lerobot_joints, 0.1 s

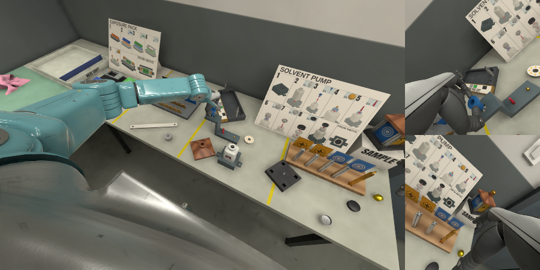R joints 87 61 -107 87 -125 42 -123, 553 -401 203, 0 0 -100, 98 -17 0, 96, tips 15 -12 123, 21 106 124, 4 106 125. L joints 58 40 -73 81 37 -52 51, 578 252 138, 0 0 -100, -100 -1 0, 12, tips 18 -27 106, 18 -65 108, 6 -44 65. Torso joints 431. Base. Camera 97 35 678, 51 29 -81, 49 -87 0
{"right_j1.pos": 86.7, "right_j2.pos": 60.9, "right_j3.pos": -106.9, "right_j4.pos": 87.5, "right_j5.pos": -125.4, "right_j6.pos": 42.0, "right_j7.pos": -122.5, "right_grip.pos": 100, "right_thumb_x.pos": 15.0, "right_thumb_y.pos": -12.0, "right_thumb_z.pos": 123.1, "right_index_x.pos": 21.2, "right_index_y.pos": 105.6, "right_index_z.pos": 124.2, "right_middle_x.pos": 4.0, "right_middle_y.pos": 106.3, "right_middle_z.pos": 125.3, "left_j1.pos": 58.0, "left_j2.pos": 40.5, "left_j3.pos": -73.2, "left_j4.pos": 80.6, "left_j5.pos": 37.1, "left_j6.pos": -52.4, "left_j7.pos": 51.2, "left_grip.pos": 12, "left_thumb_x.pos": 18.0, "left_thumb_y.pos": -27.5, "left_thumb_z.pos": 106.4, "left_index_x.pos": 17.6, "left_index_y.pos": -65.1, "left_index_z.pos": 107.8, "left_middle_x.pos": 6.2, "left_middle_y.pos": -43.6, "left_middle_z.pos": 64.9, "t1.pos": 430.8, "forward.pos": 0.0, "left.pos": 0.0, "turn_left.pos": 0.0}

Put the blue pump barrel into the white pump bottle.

{"right_j1.pos": 86.7, "right_j2.pos": 60.9, "right_j3.pos": -106.9, "right_j4.pos": 87.5, "right_j5.pos": -125.4, "right_j6.pos": 42.0, "right_j7.pos": -122.5, "right_grip.pos": 100, "right_thumb_x.pos": 15.0, "right_thumb_y.pos": -12.0, "right_thumb_z.pos": 123.1, "right_index_x.pos": 21.2, "right_index_y.pos": 105.6, "right_index_z.pos": 124.3, "right_middle_x.pos": 4.0, "right_middle_y.pos": 106.3, "right_middle_z.pos": 125.3, "left_j1.pos": 61.3, "left_j2.pos": 42.9, "left_j3.pos": -71.5, "left_j4.pos": 86.0, "left_j5.pos": 40.4, "left_j6.pos": -58.1, "left_j7.pos": 50.0, "left_grip.pos": 0, "left_thumb_x.pos": 18.1, "left_thumb_y.pos": -31.1, "left_thumb_z.pos": 104.9, "left_index_x.pos": 18.7, "left_index_y.pos": -58.9, "left_index_z.pos": 104.9, "left_middle_x.pos": 6.2, "left_middle_y.pos": -43.6, "left_middle_z.pos": 63.9, "t1.pos": 430.7, "forward.pos": 0.0, "left.pos": 0.0, "turn_left.pos": 0.0}
